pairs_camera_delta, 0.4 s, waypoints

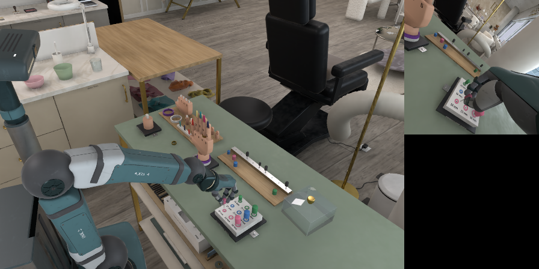R 71 217 1015, 5 79 61, 86 -34 38, 3, tips 14 39 124, 24 55 124, 6 58 124. Camera 870, -1 -81 -59

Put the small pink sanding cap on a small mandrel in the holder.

position x=+2 y=+7 z=+11 rotation rx=+0.0 ry=-0.4 rz=-0.3 grip=-3 thumb thumb_x=+0 thumb_y=+12 thumb_z=-4 index index_x=-1 index_y=-5 index_z=-2 middle middle_x=+0 middle_y=-8 middle_z=-3
